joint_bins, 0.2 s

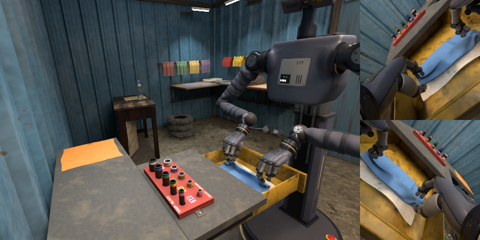R joints 10 42 -69 127 -24 -72 70, 362 -104 743, 22 0 -97, 96 17 22, 23, tips 15 28 124, 24 65 125, 6 66 125, -10 40 66, -21 39 59. L joints 18 39 -77 125 -22 -75 74, 362 81 741, 21 0 -98, -96 19 -21, 22, tips 15 -29 124, 24 -65 125, 6 -65 125, -10 -40 66, -22 -40 59. Torso joints 682. Base. Camera 973 496 1207, -47 -84 -29, -86 50 -5

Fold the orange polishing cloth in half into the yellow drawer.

136 130 129 135 145 121 124 60 128 128 128 128 128 128 128 128 128 128 128 128 128 128 128 132 129 132 134 141 123 123 59 128 128 128 128 128 128 128 128 128 128 128 128 128 128 128 128 128 128 128
